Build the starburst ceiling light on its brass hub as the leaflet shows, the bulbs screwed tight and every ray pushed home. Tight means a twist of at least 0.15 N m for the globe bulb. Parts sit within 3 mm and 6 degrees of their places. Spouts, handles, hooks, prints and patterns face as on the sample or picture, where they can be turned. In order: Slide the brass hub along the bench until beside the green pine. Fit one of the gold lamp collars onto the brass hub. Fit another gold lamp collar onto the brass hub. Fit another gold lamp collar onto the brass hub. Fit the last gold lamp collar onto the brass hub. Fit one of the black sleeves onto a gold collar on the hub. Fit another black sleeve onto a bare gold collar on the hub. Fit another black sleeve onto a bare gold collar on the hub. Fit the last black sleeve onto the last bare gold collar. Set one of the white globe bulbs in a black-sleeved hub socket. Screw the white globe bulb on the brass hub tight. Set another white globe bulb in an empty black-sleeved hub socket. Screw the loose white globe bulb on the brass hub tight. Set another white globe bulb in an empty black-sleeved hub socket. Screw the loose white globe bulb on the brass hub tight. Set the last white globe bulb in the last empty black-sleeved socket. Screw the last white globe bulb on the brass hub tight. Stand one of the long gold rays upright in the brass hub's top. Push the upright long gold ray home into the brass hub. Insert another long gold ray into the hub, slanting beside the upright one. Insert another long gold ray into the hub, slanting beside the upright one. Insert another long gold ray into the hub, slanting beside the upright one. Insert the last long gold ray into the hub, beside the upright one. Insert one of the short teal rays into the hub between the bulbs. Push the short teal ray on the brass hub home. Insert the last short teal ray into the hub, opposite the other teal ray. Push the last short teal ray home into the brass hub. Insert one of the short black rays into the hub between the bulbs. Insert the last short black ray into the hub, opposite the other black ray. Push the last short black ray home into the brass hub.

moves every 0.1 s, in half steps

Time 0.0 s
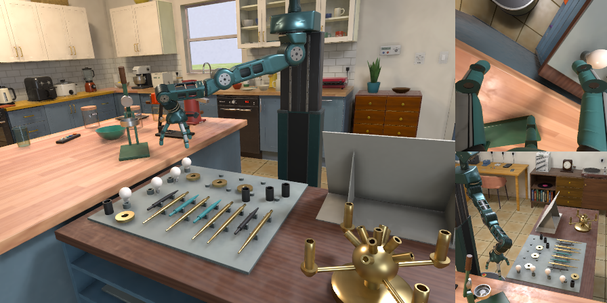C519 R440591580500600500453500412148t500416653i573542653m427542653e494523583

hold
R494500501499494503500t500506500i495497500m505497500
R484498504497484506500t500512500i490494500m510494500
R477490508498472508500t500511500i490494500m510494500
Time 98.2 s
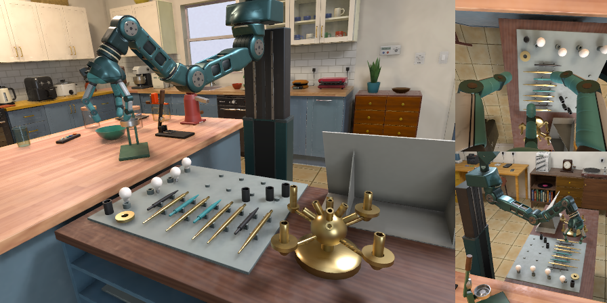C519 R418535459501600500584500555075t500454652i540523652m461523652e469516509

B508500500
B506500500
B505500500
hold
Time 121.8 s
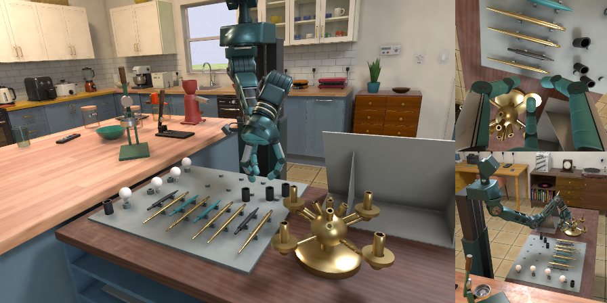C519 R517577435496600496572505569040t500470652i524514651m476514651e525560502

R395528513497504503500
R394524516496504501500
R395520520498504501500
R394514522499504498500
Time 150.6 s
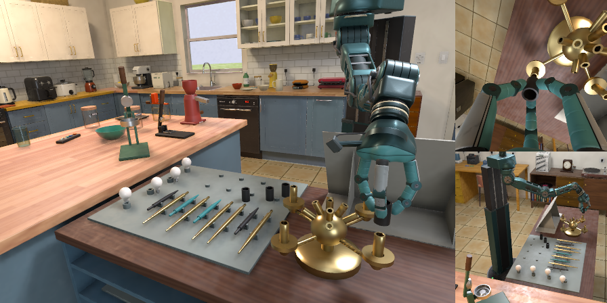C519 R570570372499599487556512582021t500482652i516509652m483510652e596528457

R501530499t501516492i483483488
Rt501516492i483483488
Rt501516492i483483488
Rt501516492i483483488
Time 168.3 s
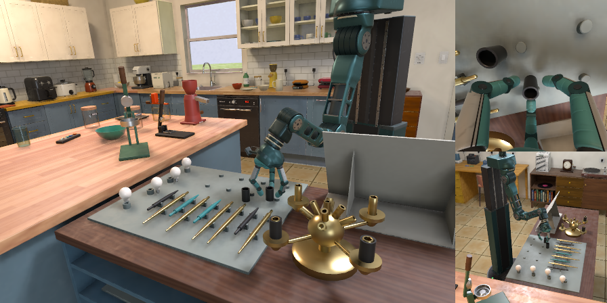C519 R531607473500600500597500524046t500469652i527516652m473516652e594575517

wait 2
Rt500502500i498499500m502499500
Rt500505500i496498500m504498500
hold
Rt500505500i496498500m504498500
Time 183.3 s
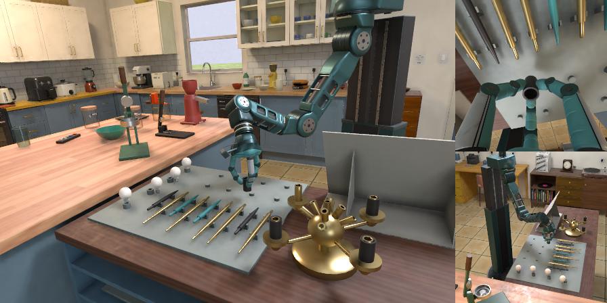C519 R513595470500600500476500597021t500481651i516509651m484509651e566561513

R548438431501500499500
R556442420
R558444421
R559444423
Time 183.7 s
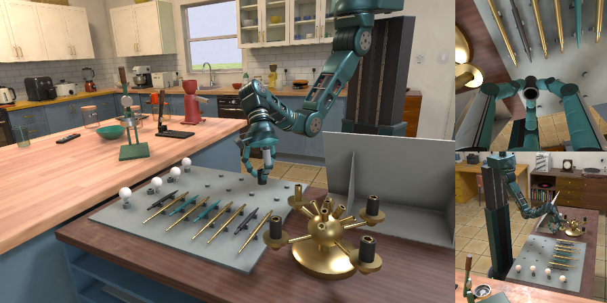C519 R525583454500600501476499597021t500481651i516509651m484509651e567559504

R562444423
R562444423
R563448424
R560454430
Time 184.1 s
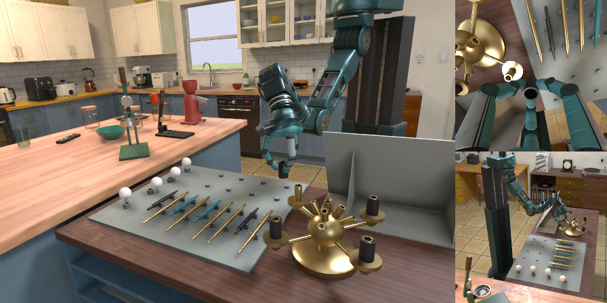C519 R538571438500600501476499597021t500481651i516509651m484509651e570555493

R556464437
R537494457499500501500
R518522481
R503526497
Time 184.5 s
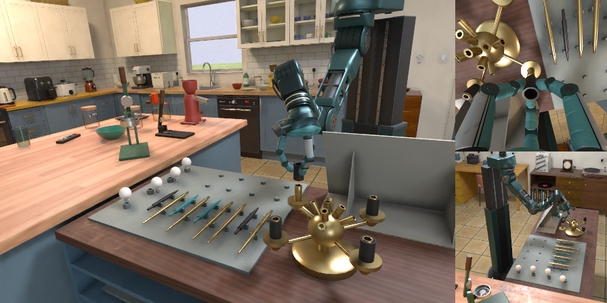C519 R545571430499600501476499597021t500481651i516509651m484509651e574553487

R500510500499500499500
hold
hold
R500506500
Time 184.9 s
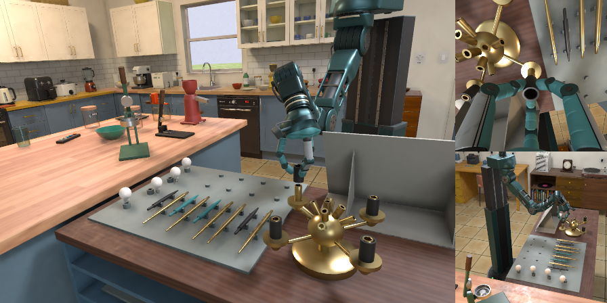C519 R545572430500600500476500597021t500481651i516509651m484509651e575554488

R500514503497500500500
R500518503m524485485
R499516501
R500516500
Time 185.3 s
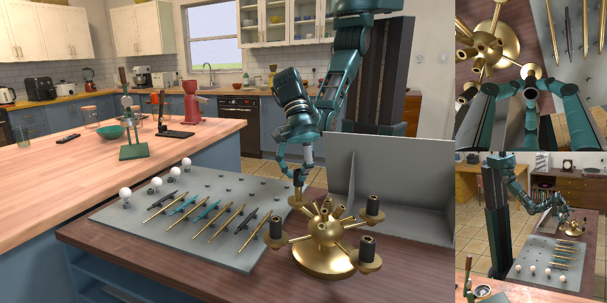C519 R545575431500600499476501597021t500481651i516509651m484509651e576556489

R500520500
R500528500
R500532500
R501534501
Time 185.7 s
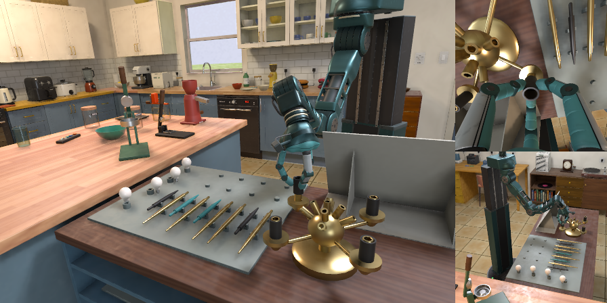C519 R545581431500600499476501597021t500481651i516509651m484509651e577558491

R500530500499500501500m524485484
R500524500m524485484
R500516500m523485484
R500510500m523485484
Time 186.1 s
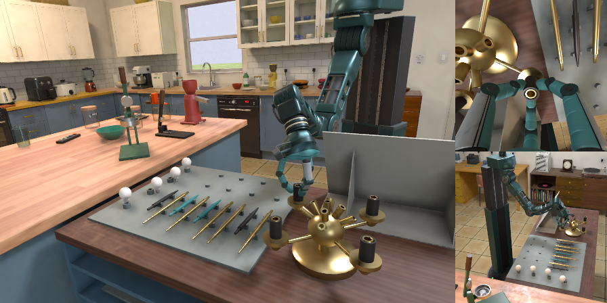C519 R545586431500600498476501597021t500481651i516509651m484509651e579560493

R500502500m523485484
Rm523485485
R500500500m523485485
Rt500515493i482489489m518488489
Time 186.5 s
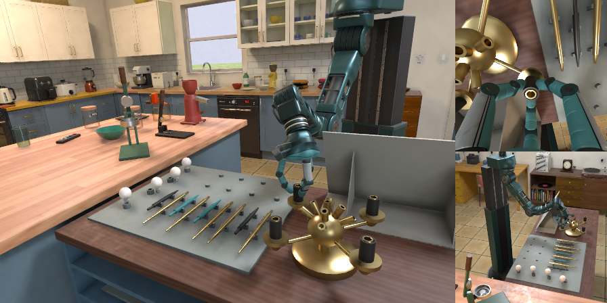C519 R545586431500600498476502597021t500481651i516509651m484509651e579560493

Rt500505498i493496497m506496497
Rt500499500i501500500m499500500
Rt500499500
R500498500t500498500i501501500m499501500
R500484500t500498500i502501500m499501500
R500468503t500494500i506503500m495503500
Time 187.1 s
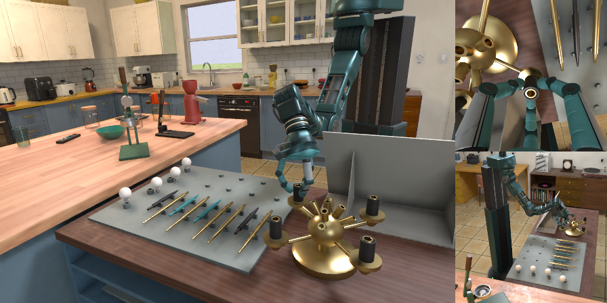C519 R545586431500600498476501597026t500478652i518510652m482511652e578560492

R494452514499500501500t500489500i511506500m490506500
R483446532t500486500i513507500m487507500
R468460563498502504500
R456480588497502508500
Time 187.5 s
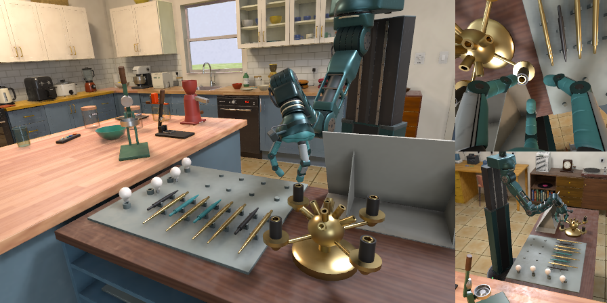C519 R541575437498600497477502597054t500464652i530518652m470517652e575558494

R450484599497504511500
R447474599497504511500
R446476597495504513500
R444490596494504514500
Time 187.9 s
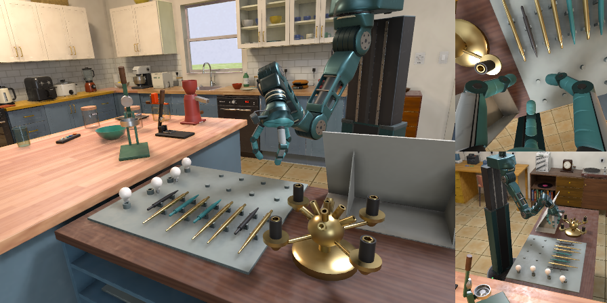C519 R530571458489599493479504598058t500462652i532519652m468519652e571562505

R447510596495504513500
R453528596500504511500m499500501
R459542596503502509500
R464548594504500507500
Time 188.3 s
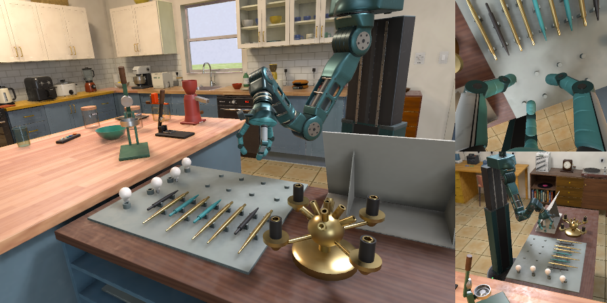C519 R520576478481598492481505598059t500462652i532519652m467519653e571566517

R469548590505500506500
R472540581505500506500
R477528566504500507500
R481518547503500506500
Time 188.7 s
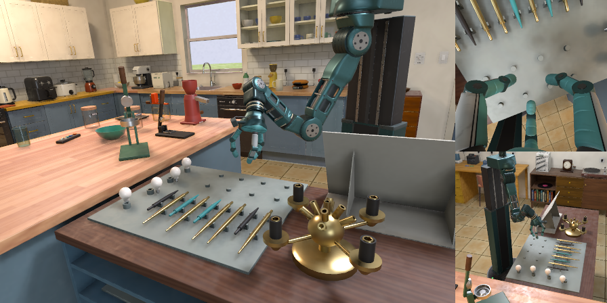C519 R513584496476597494481501598059t500462652i532519652m467519653e575569526

R489508527
hold
hold
hold
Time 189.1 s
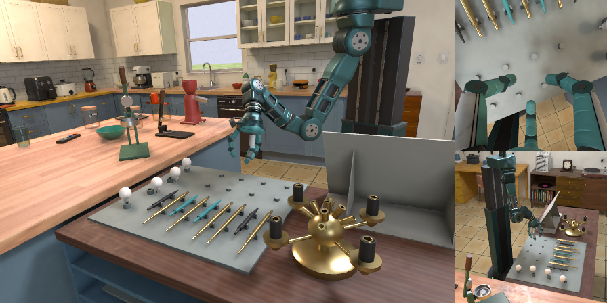C519 R512585499475597495481500598059t500462652i532519652m467519653e575570528

hold
hold
B499500495
B497500485
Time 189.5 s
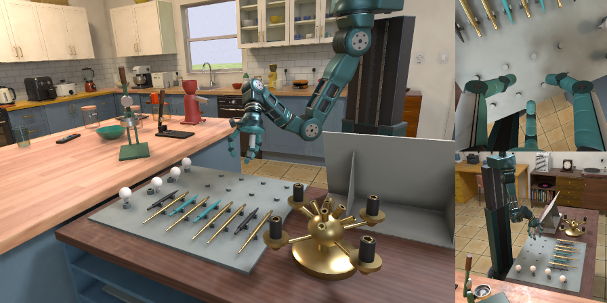C519 R512585500475597495482500598059t500462652i532519652m467519653e575570528

B495500473
R500498503 B492500462
B490500452
R502500504 B489501443
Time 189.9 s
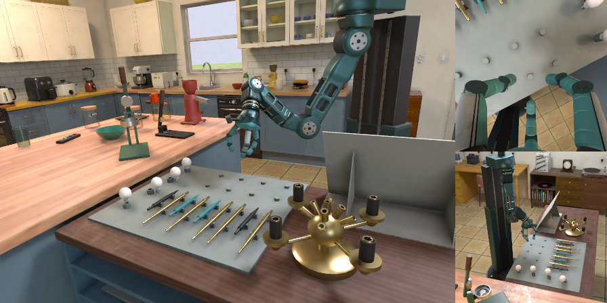C519 R510585516475597498493500600059t500462652i532519652m467519653e576569535

B488501435
B486501430
R500500500 B484501425
B484501421
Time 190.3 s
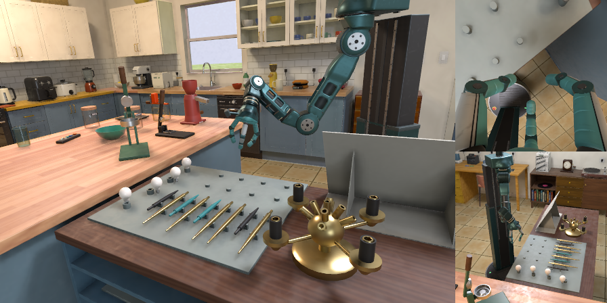C519 R512585545475597504514500599059t500462652i532519652m467519653e580570549

B484501418
B484501418
B484501419
B484501422
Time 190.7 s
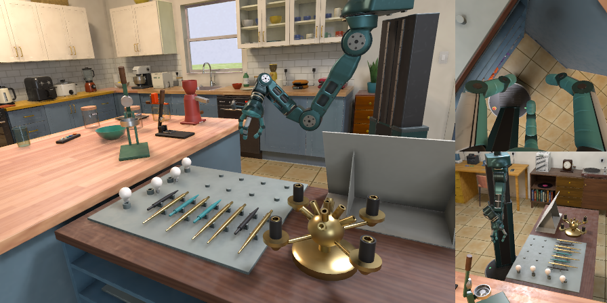C519 R521585577476597509538500593059t500462652i532519652m467519653e588569565

B485501426
B486501431
B487501438
B489501446
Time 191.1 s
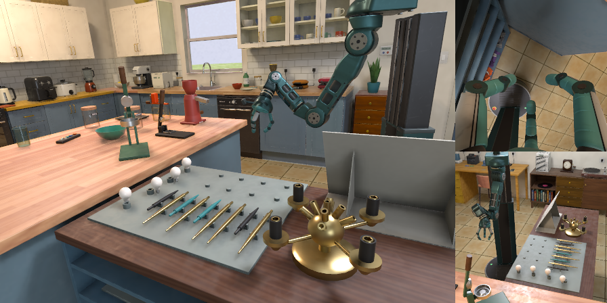C519 R535585601478597514555500584059t500462652i532519652m467519653e598569576

B491501456
R498500498 B493500466
B495500477
R498500498 B498500487
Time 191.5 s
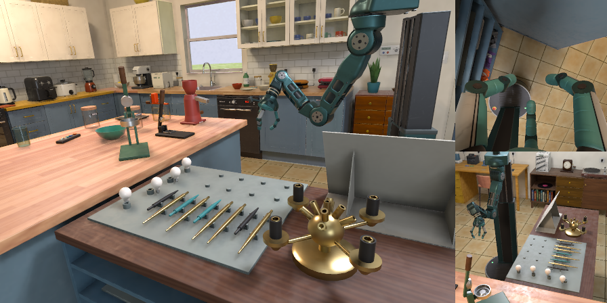C519 R543585611480597516562500578059t500462652i532519652m467519653e604569581

R498500498 B502500495
B511500497
B523500495
B536500492
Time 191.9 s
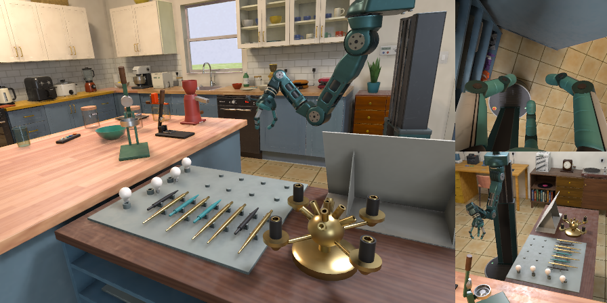C519 R538584613480597516563500577059t500462652i532519652m467519653e601570582

B547500489
B556500486
B562499484
B565499483
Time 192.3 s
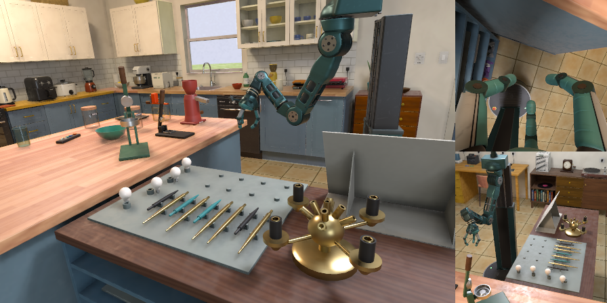C519 R519585622481597517566500575059t500462652i532519652m467519653e580570590

B566499484
B565499485
B561499486
B555499488
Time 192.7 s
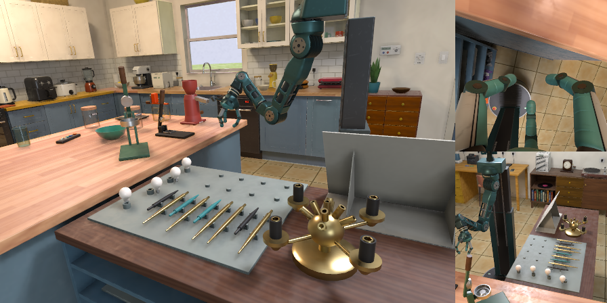C519 R493585637482597518570500572059t500462652i532519652m467519653e556569601

B546500490
B536500492
B525500494
B513500496
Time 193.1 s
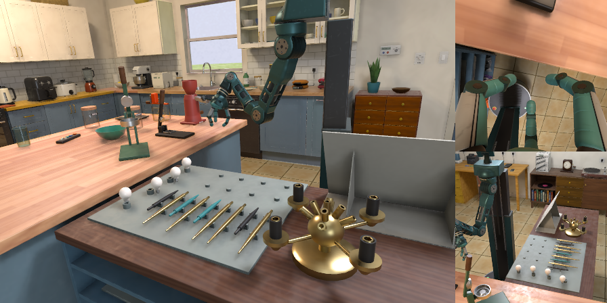C519 R482585645482597518571500570059t500462652i532519652m467519653e541569608

B503500501
B499500508
B499500517
B500500526
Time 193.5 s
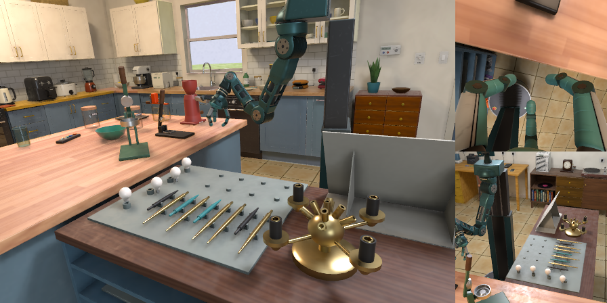C519 R481585641481597518569500572059t500462652i532519652m467519653e540569607

R496502499 B500500533
B500500539
R498500498 B500500545
B500500551
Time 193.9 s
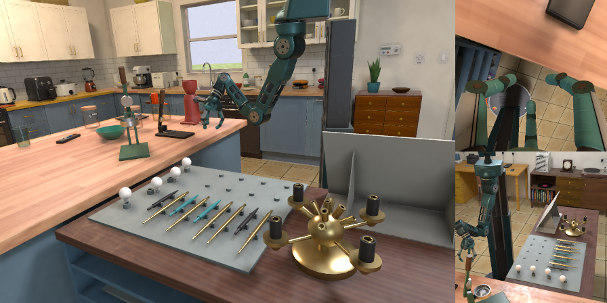C519 R472585628480597515560500580059t500462652i532519652m467519653e536570602

B500500558
B500500563
B500500568
R498500498 B500500572
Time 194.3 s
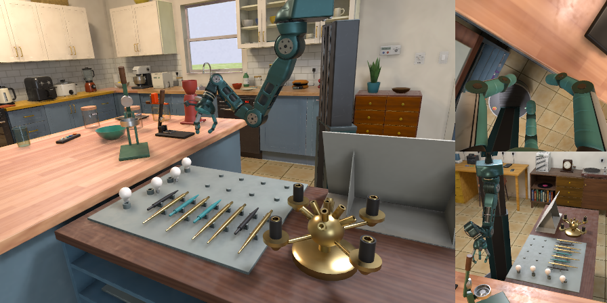C519 R465585609477597512546500589059t500462652i532519652m467519653e532570592

B500500577
B500500580
B500500582
B500500584
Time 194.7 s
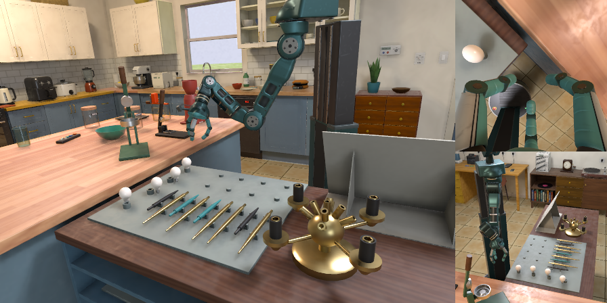C519 R459585575475597505522500598059t500462652i532519652m467519653e528570579

B500500586
B500500587
B500500587
B500500587
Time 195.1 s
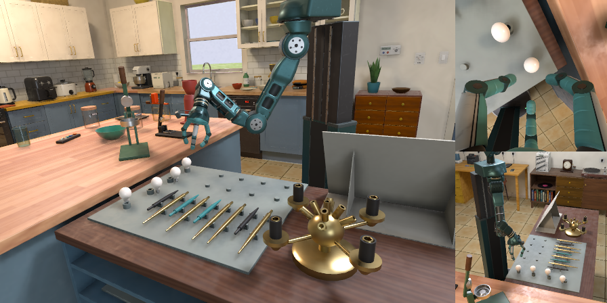C519 R462585543475597499496500600059t500462652i532519652m467519653e528570564

B500500585
B500500582
B500500579
B500500576
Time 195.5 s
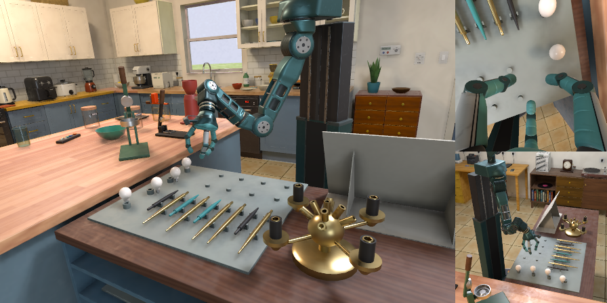C519 R471585518475597494475500597059t500462652i532519652m467519653e532570550

B500500572
B500500568
B500500562
B500500556
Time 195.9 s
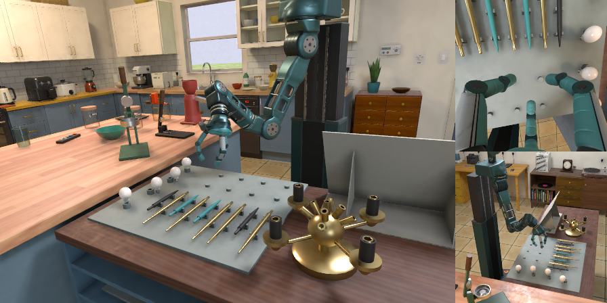C519 R486585493477597488454500589059t500462652i532519652m467519653e537570539

R499500503 B500500550
B500500544
B500500537
B500500530
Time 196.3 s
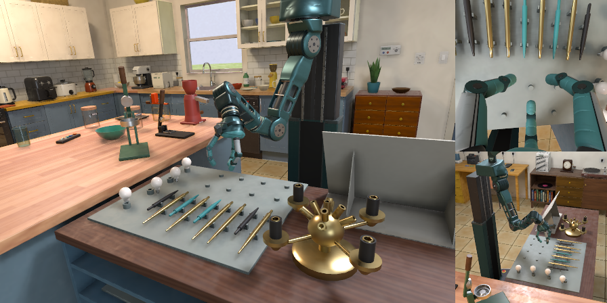C519 R496585482479597486444500583059t500462652i532519652m467519653e542570533

B500500523
B500500515
R499500503 B500500507
hold
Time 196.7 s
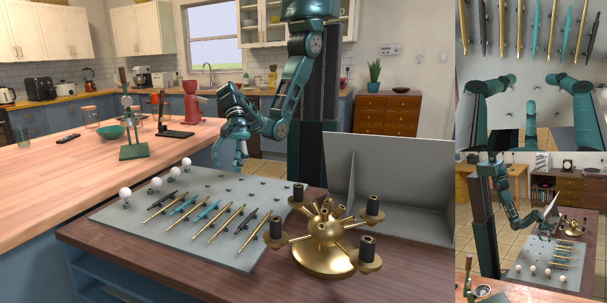C519 R499585479479597485441500580059t500462652i532519652m467519653e544570531

R498500501
hold
hold
R486498515498504501500
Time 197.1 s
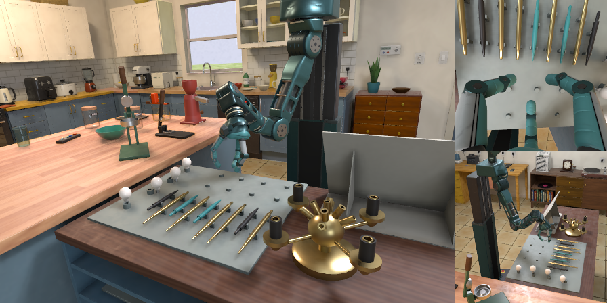C519 R499585479480597485441500581059t500462652i532519652m467519653e544570531

R471494533496510499500
R453486551493518498500
R440476563491522499500
R430470571492524501500
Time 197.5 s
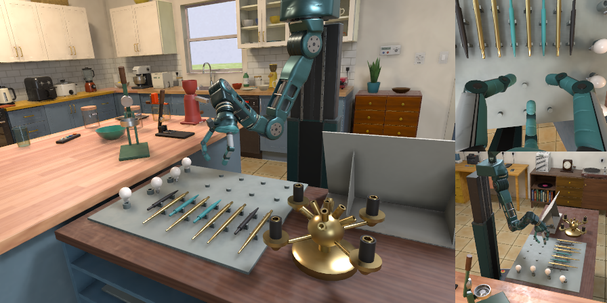C519 R488581490478596482452505588059t500462652i532519652m467519653e540569536

R430468575492524501500
R431474579492524501500
R435484584494524500500
R441502590499522496500
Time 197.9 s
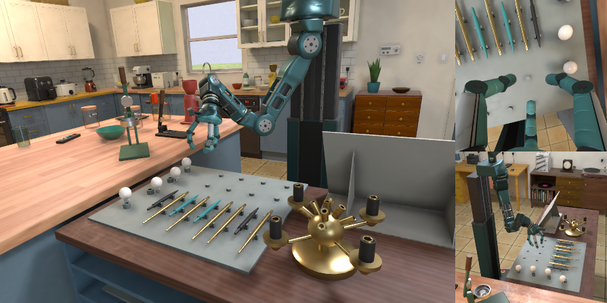C519 R474577507475595481468510594059t500462652i532519652m467519653e533567544

R448518592501518496500
R453534591503516495500
R457544589502516493500
R457544589502516493500
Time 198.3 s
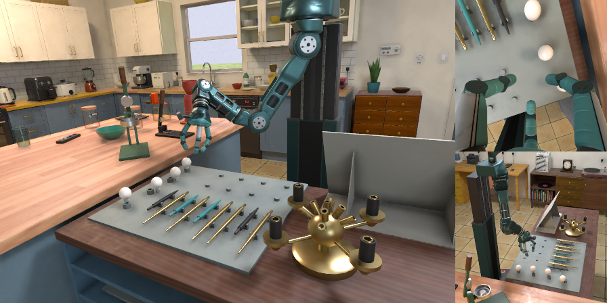C519 R464584527478596484480511597059t500462652i532519652m467519653e530565552

R455540590501518496500
R454532584499518498500
R457526575497518499500
R468528552497514499500
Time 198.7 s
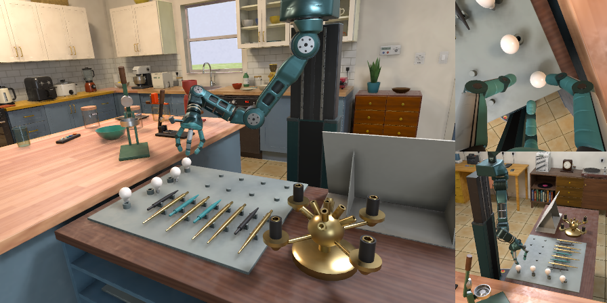C519 R455591544479597486493513599059t500462652i532519652m467519653e527563560

R482532529
R495522510
R501508502
hold
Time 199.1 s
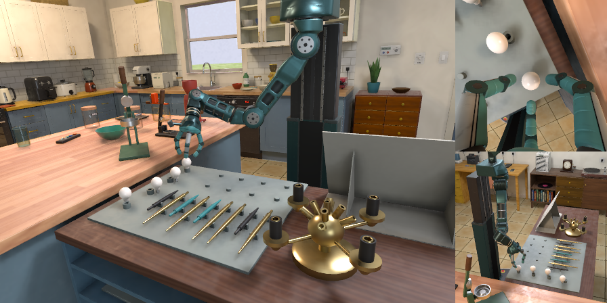C519 R453595546479597486494513599059t500462652i532519652m467519653e526563562

hold
hold
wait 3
R499500498
hold
